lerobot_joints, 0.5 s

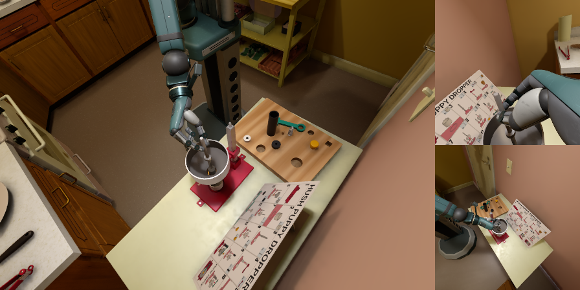R joints -57 31 109 -23 67, 398 583 304, -13 81 -58, 99 16 0, 0, tips 15 37 124, 16 56 125, 6 45 63. Torso joints 668. Base. Camera 518 873 788, -26 -46 -85, -76 64 -11
{"j1.pos": -56.8, "j2.pos": 31.5, "j3.pos": 108.8, "j4.pos": -22.8, "j5.pos": 67.0, "grip.pos": 0, "thumb_x.pos": 14.9, "thumb_y.pos": 37.4, "thumb_z.pos": 123.6, "index_x.pos": 16.1, "index_y.pos": 56.2, "index_z.pos": 125.1, "middle_x.pos": 6.4, "middle_y.pos": 45.1, "middle_z.pos": 62.8, "t1.pos": 668.1, "forward.pos": 0.0, "left.pos": 0.0, "turn_left.pos": 0.0}

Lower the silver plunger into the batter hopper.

{"j1.pos": -56.7, "j2.pos": 32.4, "j3.pos": 108.8, "j4.pos": -23.8, "j5.pos": 67.0, "grip.pos": 0, "thumb_x.pos": 16.9, "thumb_y.pos": 53.6, "thumb_z.pos": 117.6, "index_x.pos": 19.0, "index_y.pos": 39.5, "index_z.pos": 118.0, "middle_x.pos": 6.4, "middle_y.pos": 45.0, "middle_z.pos": 62.6, "t1.pos": 668.1, "forward.pos": -0.1, "left.pos": 0.0, "turn_left.pos": 0.0}
